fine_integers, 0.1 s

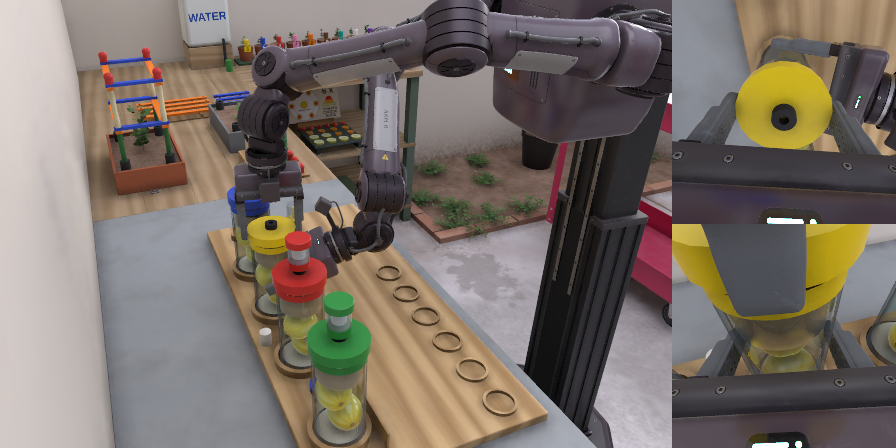R 635 40 100, 92 -10 -37, -11 -99 1, 76. L 629 41 197, 0 -1 -100, -100 10 0, 85. Base. Camera 766 952 727, -24 -84 -49, -96 27 -1
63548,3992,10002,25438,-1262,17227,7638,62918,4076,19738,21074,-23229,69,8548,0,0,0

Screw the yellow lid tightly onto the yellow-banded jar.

63650,4008,9961,25660,-934,17344,6032,62990,4159,19866,20346,-23966,93,7393,-2,2,-2
